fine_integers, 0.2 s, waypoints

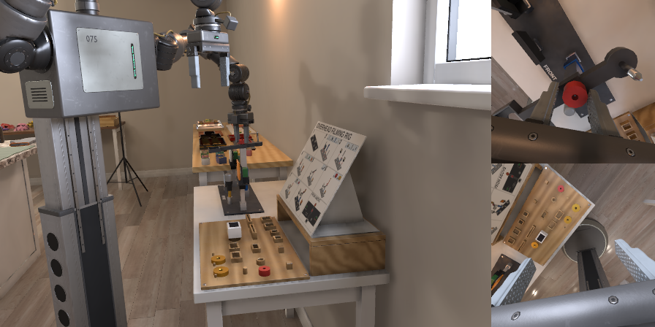R 456 28 508, 0 0 -100, 0 -100 0, 110. L 114 677 253, 0 2 -100, 99 -11 0, 40. Base. Camera 1091 -810 512, -53 82 -20, 84 54 -4
45586,2792,50827,31409,5,-9,11000,11370,67652,25268,-23285,-20842,-272,3969,0,0,0

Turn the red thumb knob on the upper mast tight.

45616,2772,50829,31410,2,-10,11000,11382,67686,25239,-17227,-26111,-273,3969,25,3,4
